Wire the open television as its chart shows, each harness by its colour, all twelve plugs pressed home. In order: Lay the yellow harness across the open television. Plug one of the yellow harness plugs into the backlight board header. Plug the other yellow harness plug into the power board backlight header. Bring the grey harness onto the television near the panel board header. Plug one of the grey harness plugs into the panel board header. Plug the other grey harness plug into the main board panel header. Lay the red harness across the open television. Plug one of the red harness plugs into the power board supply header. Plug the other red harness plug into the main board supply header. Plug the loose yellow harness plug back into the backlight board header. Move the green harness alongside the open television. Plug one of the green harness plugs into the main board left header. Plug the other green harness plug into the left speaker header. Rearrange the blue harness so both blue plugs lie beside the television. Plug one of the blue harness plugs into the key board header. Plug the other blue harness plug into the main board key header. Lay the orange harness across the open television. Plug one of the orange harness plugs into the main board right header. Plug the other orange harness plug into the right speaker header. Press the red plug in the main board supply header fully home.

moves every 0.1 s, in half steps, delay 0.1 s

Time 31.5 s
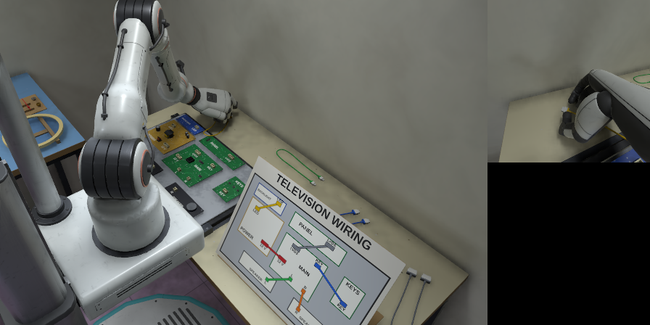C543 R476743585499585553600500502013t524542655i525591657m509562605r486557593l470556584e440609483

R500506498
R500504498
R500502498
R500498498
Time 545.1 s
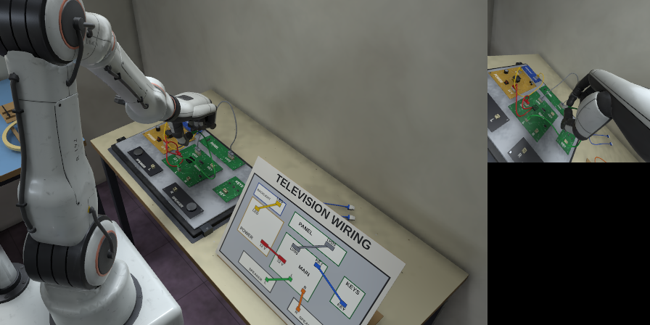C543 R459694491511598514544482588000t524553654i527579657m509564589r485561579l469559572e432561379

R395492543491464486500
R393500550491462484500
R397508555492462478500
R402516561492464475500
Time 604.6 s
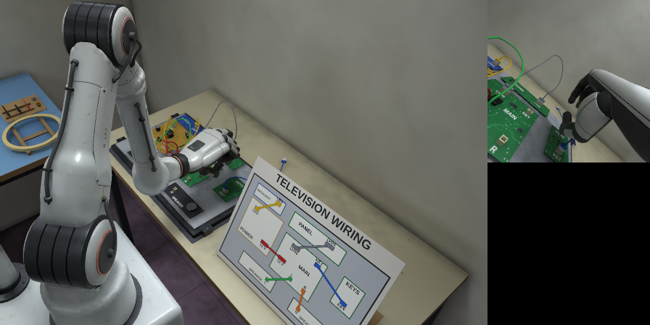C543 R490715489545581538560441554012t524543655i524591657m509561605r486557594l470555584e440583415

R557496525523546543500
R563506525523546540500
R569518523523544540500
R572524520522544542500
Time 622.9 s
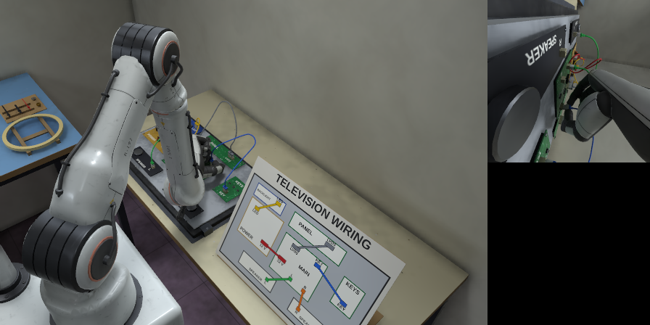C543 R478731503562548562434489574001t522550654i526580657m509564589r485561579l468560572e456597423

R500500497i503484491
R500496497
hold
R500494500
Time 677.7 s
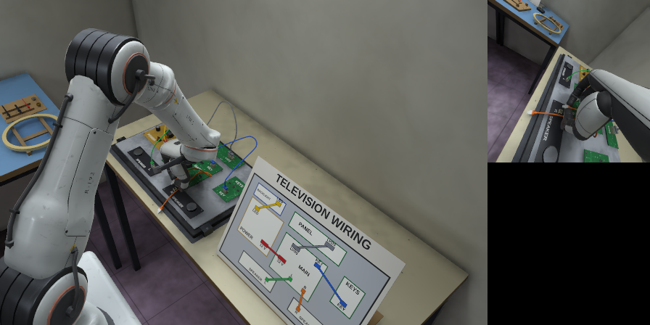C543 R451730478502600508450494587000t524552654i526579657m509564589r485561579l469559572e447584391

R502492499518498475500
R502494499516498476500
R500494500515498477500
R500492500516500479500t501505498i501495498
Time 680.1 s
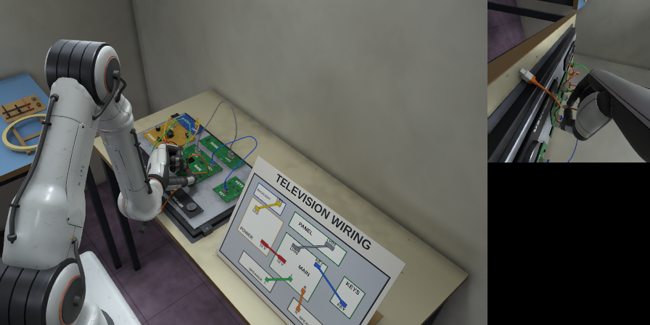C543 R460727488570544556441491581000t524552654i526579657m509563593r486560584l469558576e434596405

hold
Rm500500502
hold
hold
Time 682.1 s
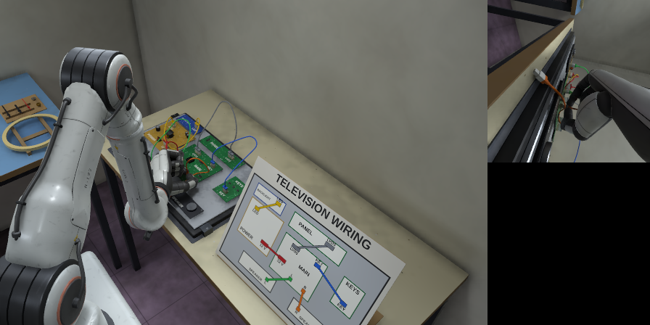C543 R460730488566542562437486577000t524552654i526579657m509564589r486561580l469560572e437601408

Rt501506498
Rt501507497i502492496
Rt501508497i502491495
Rt502511496i502489494
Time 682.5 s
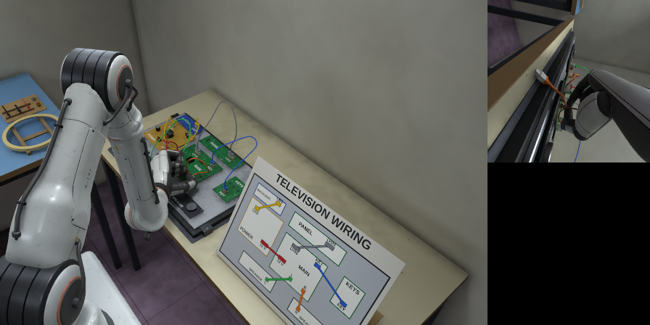C543 R460730488566542562437486577000t524553654i526579656m509564589r486561580l469560572e437601408

R500502497501500502500t502512495i502488493
R502504499505500503500
R502506499507500505500
R502508499507500505500
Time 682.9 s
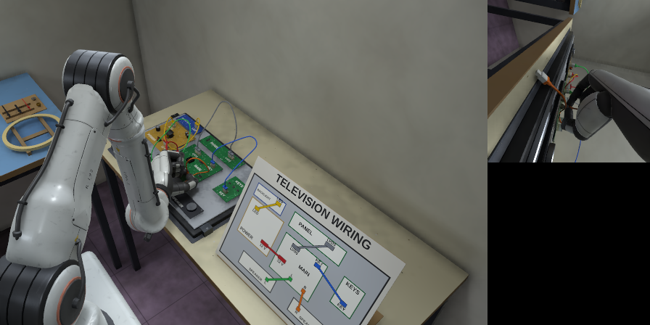C543 R460731488565542563438482576000t523553653i526579656m509564589r486561580l469560572e438603408

R503508497507500505500
R503508497505500503500
hold
hold
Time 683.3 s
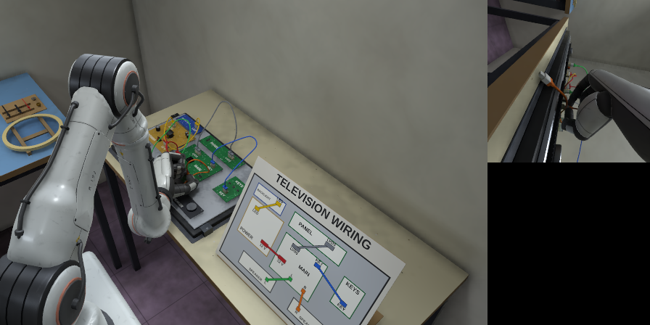C543 R460731488564541565438478575000t523553653i526579656m509564589r486561580l469560572e439605409

hold
R502500499t503510496i502490495m500500501r499500500l500500501
R500496500t503505499i501496498m500499507r500498506l501499502
Rt502499501i500502500m500497511r500496512l501497506
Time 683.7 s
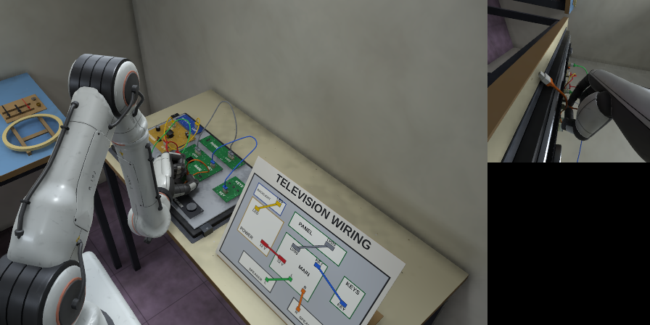C543 R460731488564541565438478575000t523553654i526579656m509563591r486560581l469559573e439604409

Rt501497501i499504500m499499509r500498508l501497510
Rt501496501i499504500
R500498497i499503501m500500503r500500503l500499505
Ri500501500m500500503r500500503l500500502
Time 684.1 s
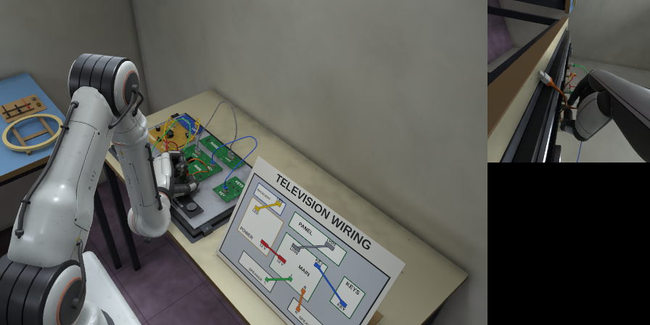C543 R460731488564541565438478575002t524550655i525584657m509562600r486558590l469556583e439605409

Rm500500503r500500503l501500502
Rm500500503r500500502l501500501
Rt500501500m500500503
R500496500
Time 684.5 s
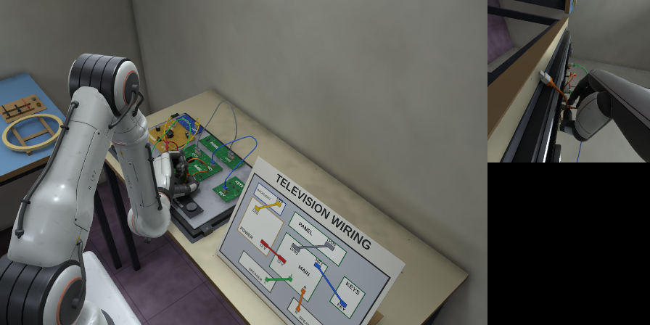C543 R460731488564541565438478575002t524549655i526584656m509561604r486558593l470556585e439605409

R500490500489500496500
R500484500478500492500
R498480501472498492500
R499482498472498492500
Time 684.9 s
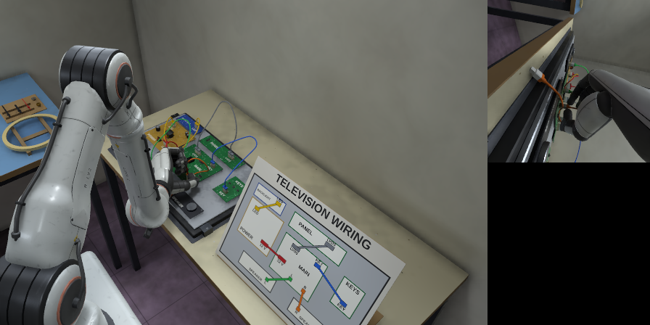C543 R460729489566546559437491577002t525550655i526584656m509561605r486558594l470556585e437596405

R500486497482500497500
hold
hold
hold
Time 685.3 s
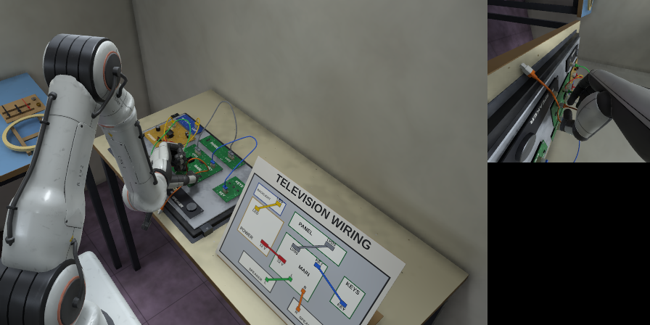C543 R460728488567550555437499578002t524550655i526584656m509561605r486558594l470556585e435592401

Rt500502500i500498500
Rt500505500i500495500
hold
Rt500504500i501495500
Rt500503500i501495500
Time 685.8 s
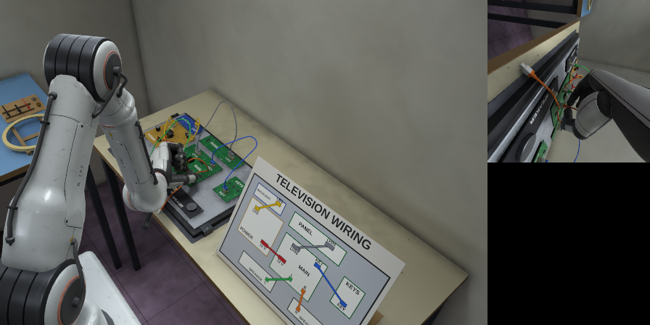C543 R460728488567550555437498578000t525554655i526581657m509561605r486558594l470556585e435592401

Rt500503500i501495500
Rt500504500i500495500
R499498498t500505499i500495499
Rt500501499i500498499
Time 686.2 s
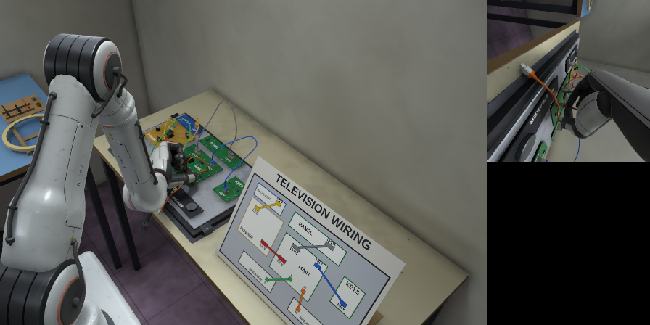C543 R460727488567550555437498578000t524556656i526577658m509561605r486558594l470556585e435592401

R500498497t501509495i502490495m500501498r500500498l500500498
Rt503517490i504483489m500500496r500500496l500500496
Rt504523486i505478485m500500495r500500496l501500496
Rt503521488i504480487m500500495r500500496l501501496
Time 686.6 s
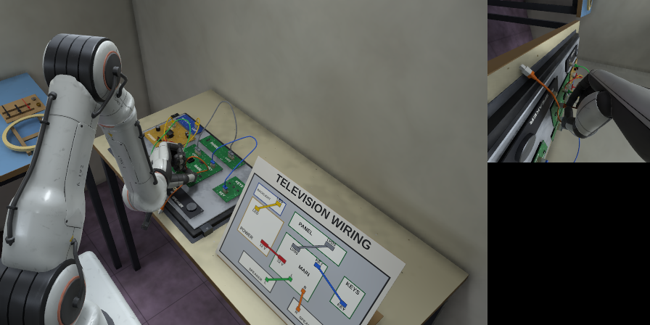C543 R460727488567550555437498578000t525558654i527574656m509562603r486557591l470556583e435592401

Rt503519490i504483490m500500495r500500496l501501496
Rt502514493i503487493m500500496r500501496
Rt501510495i502490495m500500496r500501496l500501497
Rt501509496i502492496m500500496r500501496l500501497
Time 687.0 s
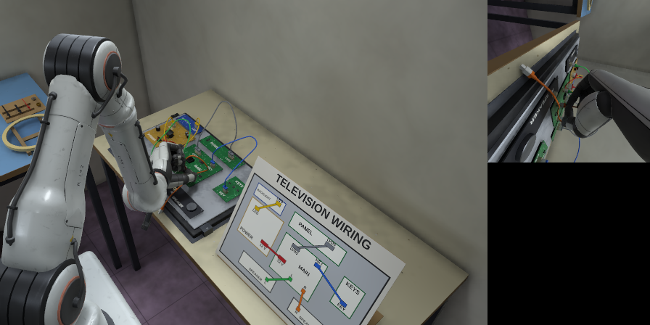C543 R460728488567550555437498578000t524558654i527573656m509562596r486558586l470557577e435592401

Rt501510495i502491495m500500496r500501496l500501497
Rt501509495m500500496r499501496l500501497
Rm500501497r499501497
Rm500502498r499502498l500501498
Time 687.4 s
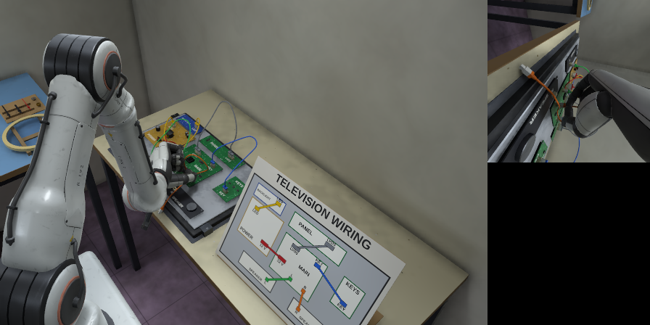C543 R460727488567550555437498578000t525558654i527573656m509562591r486559581l469558573e435592401

hold
Rm500501499r500502499
hold
hold
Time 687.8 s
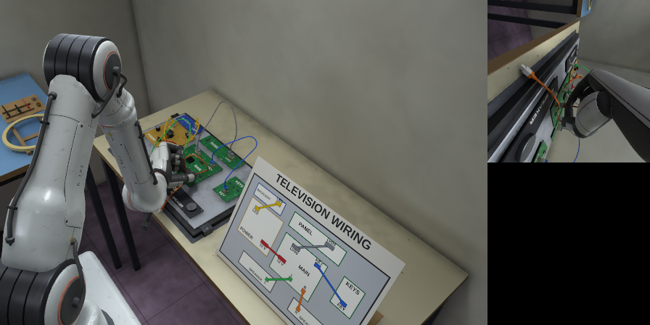C543 R460727488567550555437498578000t525558654i527573656m509564589r486560579l469559572e435592401

R503502497
R506504498503500500500
R506506498504500502500t501510495
R506508498503500503500t502512494i502489494
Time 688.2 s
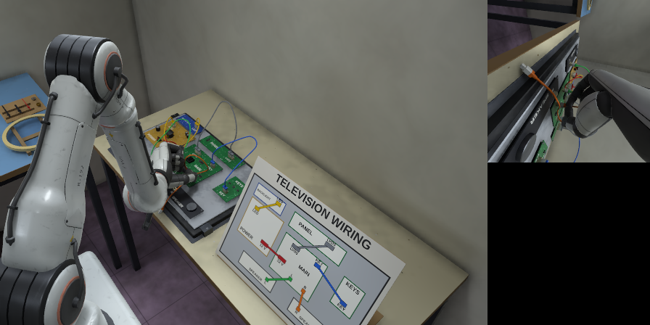C543 R461728489567549556437497578000t525558654i527573656m509564589r486561579l469559572e436593402

R505510496t502514492i502487492
R503510495501500502500t502517491i502485490
Rt502518490i501483489
Rt502520489i502481488
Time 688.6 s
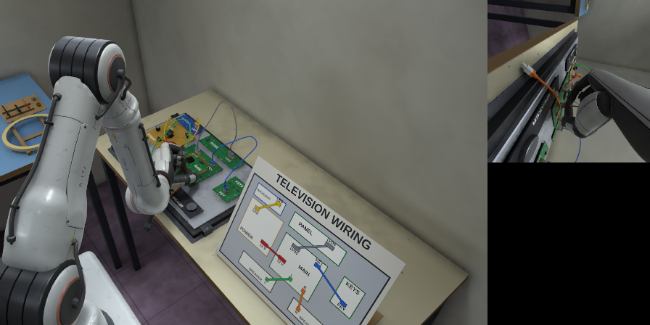C543 R461728489565550557437495577000t525559654i528574656m509564589r486561579l469559572e437594403

R503506495
hold
Rt504520489
hold
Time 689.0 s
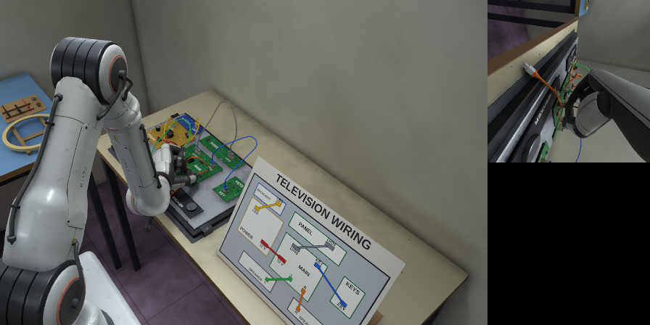C543 R461729489565550557437495577000t524559653i527574656m509564589r486561579l469559572e437594403

R502506496
R502508496
hold
R503508495
hold
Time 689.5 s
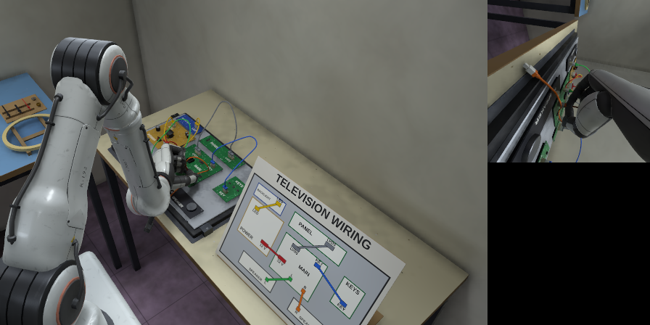C543 R461729489565549557437495577000t524559653i527574656m509564589r486561579l469559572e437594403

hold
R500502497t504520489
R500496497500500500500t503513493i503488492m500500503r500499502l501499502
R502496499t501499498i500502498m500498510r500498505l501497508
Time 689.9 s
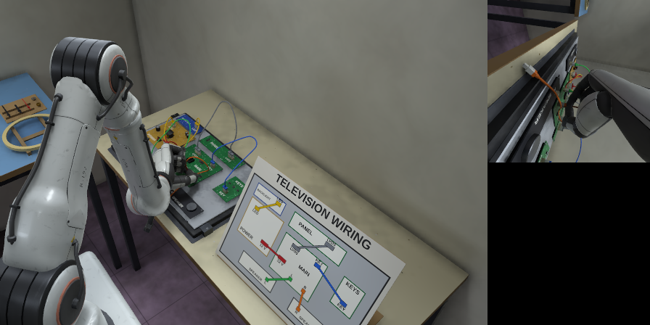C543 R461728489565550557437495577000t524559653i527574656m509564589r486561580l469559572e437593402

Rt501489501i499512500m499500510r500497512l501498508
R497496497t500487502i498513501m499499512r500498507l501498509
R494492492t500488503i498512502
R488490489t500496501i499504501m500499505r500500503
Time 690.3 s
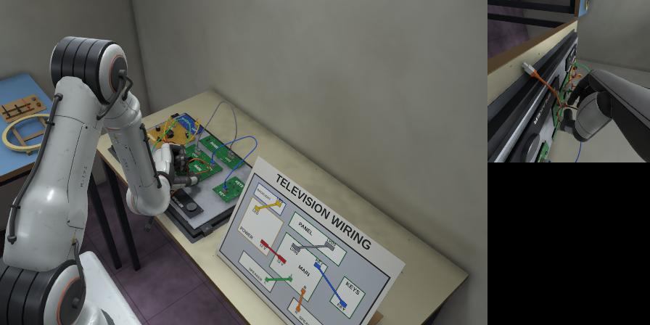C543 R461728488565550557437495577004t524548654i525586656m509562602r486558589l470556582e437593402

R484486485i500500501m500500502l500500502
R476476475i500498500r500500503
R471466469t500501500r500499502
R481474477
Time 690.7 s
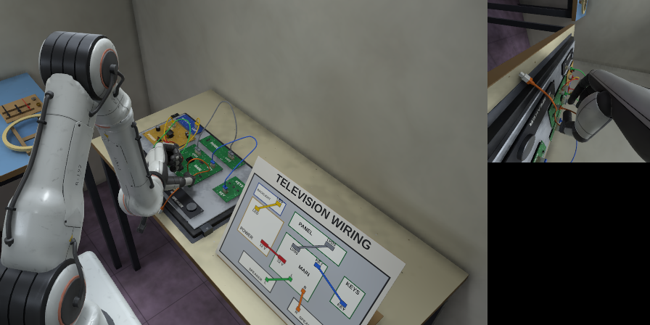C543 R456723484565550557437494577007t524546655i525588657m509562605r486557593l469556585e433588399

Rr500500501
hold
hold
R495500491494500505500
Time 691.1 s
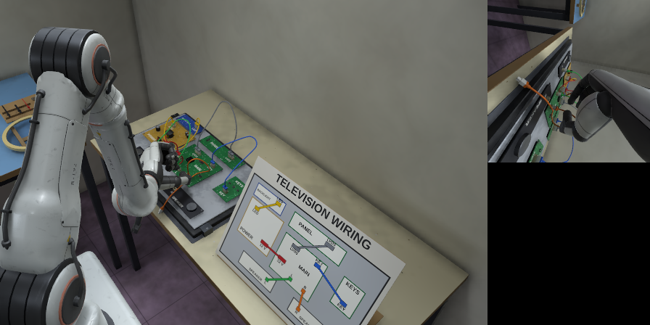C543 R455722483565550557437495577007t524547655i525587657m509562605r486557594l469556585e433587398

R489502483486502512500
R482504476477502519500
R476504468468502524500
R473502462465502527500
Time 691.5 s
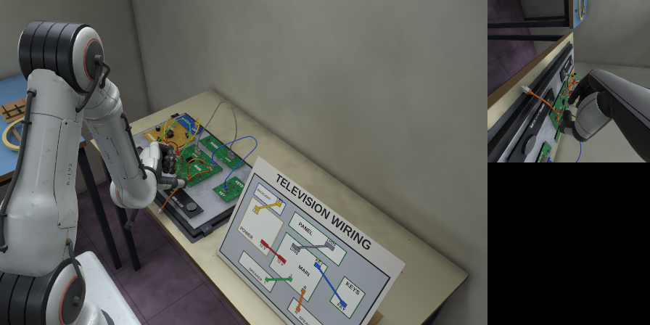C543 R452724479560563549438498578007t524547655i525587657m509562605r486557594l469556585e432583394

R471504459464502528500
R478510461465504527500
R483516467467504523500
R488522473471502519500
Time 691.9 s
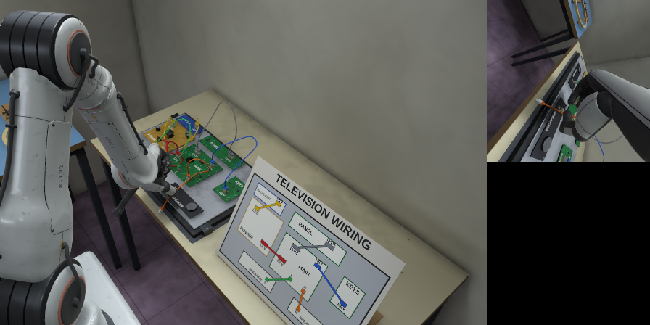C543 R445728469546585526439509579007t524547655i525587657m509562605r486557594l469556585e431575384

R492524478477502517500
R493524482482502516500
R494520487485502513500
R494518487486502512500
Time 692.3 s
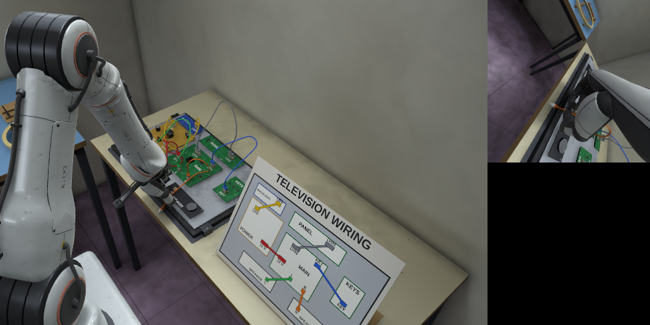C543 R443734464537592511439515578007t524547655i525587657m509562605r486557594l469556585e433576386

R494516487489502509500
R495512488490502506500
R499506493494500505500
R499504496497500503500
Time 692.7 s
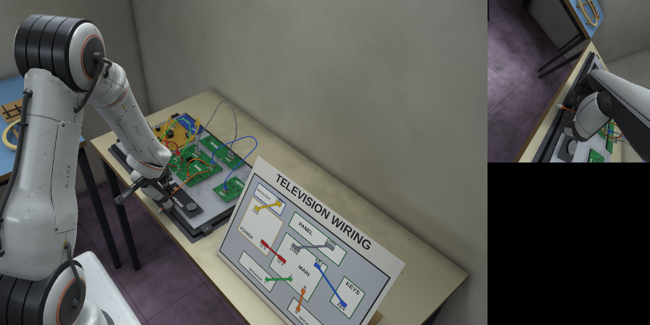C543 R442737462532595504439517577007t524547655i525587657m509562605r486557594l469556585e435578388

hold
hold
hold
R500508500497504497500
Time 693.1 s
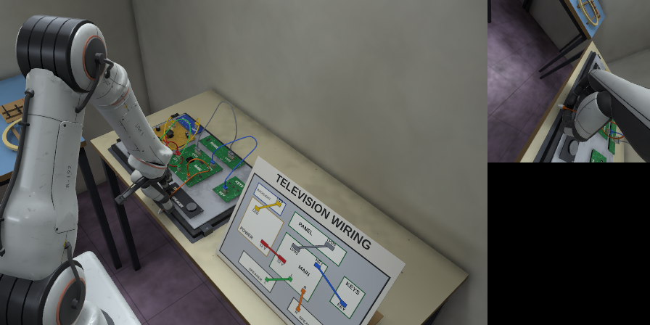C543 R442737462532595504439518577007t524547655i525587657m509562605r486557594l469556585e435578388

R498518501495506494500
R497520503496504495500
R498512501
R500506497
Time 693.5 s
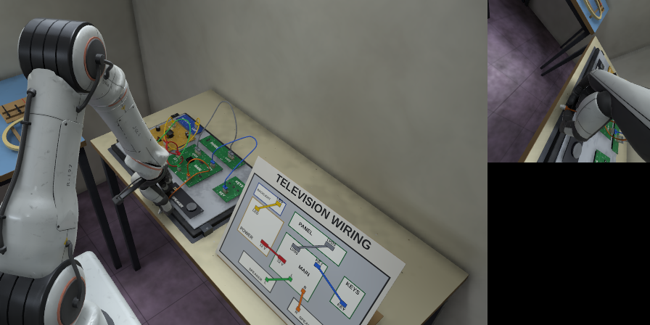C543 R442741462534594500442522579007t524547655i525587657m509562605r486557594l469556585e434581392

hold
hold
R502498499
hold
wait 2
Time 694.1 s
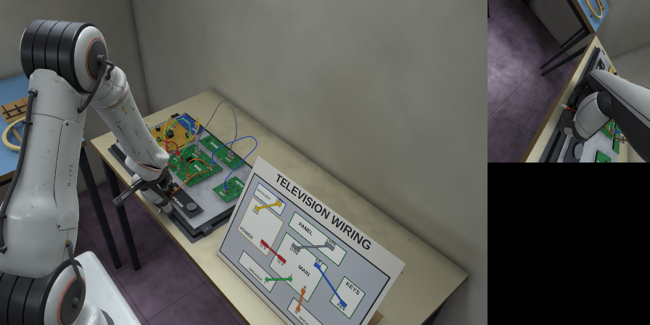C543 R442742462534594500442521579007t524547655i525587657m509562605r486557594l469556585e434581392

R500502497
R500504497
R499504498
R499502498
R500502497
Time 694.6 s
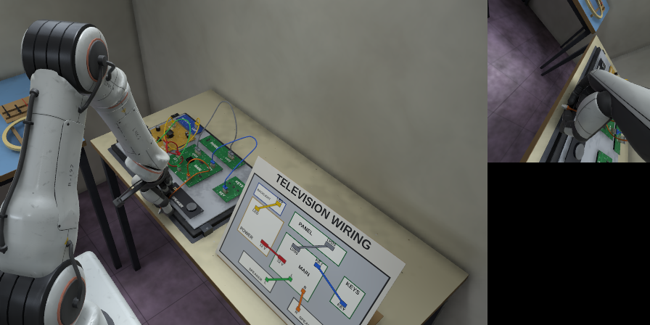C543 R442742462534594500442521579006t524547655i525587657m509562605r486557594l469556585e434582392

R500498497
hold
hold
hold
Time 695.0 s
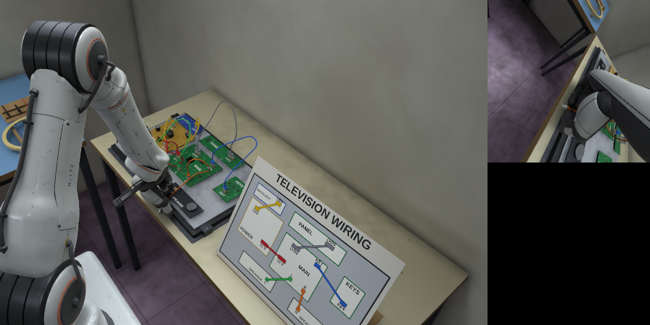C543 R442742462534594500442521579006t524547655i525587657m509562605r486557594l469556585e434582392

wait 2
R502498499501498502500
R503498497506492508500
R502500496512486514500
hold
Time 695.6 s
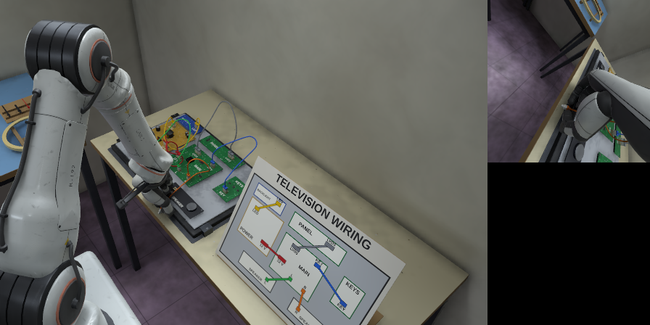C543 R442742462529595506436514576006t524547655i525587657m509562605r486557594l469556585e437582392

R502502496
R500502497
hold
hold
